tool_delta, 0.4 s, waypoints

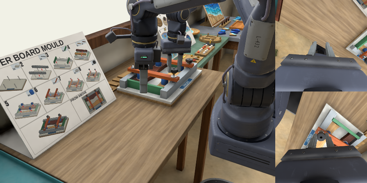R 148 394 985, 0 100 0, -99 0 -13, 29. L 17 323 677, 0 100 0, 2 0 100, 31. Base. Camera 515, 0 45 89, 100 0 0

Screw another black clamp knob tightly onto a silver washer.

R500500509500500500471 L500500500 B500500500
